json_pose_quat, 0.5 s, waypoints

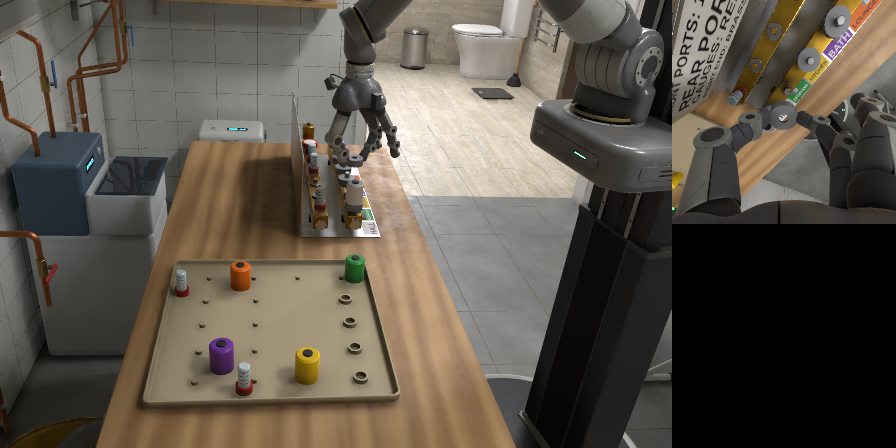R 457 -273 165, -2 -1 -100, -93 -38 2, 33, tips 0 -30 175, 30 95 176, 0 26 178, -30 95 176. Base. Camera 891 944 677, -28 -84 -47, -96 28 6
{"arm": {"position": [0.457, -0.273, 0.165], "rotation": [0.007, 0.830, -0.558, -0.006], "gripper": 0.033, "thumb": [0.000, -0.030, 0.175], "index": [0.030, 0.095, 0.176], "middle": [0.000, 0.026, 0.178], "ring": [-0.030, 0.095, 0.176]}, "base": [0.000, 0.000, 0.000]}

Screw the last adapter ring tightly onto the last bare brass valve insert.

{"arm": {"position": [0.453, -0.288, 0.118], "rotation": [0.008, 0.782, -0.623, -0.006], "gripper": 0.018, "thumb": [0.000, -0.019, 0.173], "middle": [0.000, 0.010, 0.172], "ring": [-0.030, 0.096, 0.176]}}
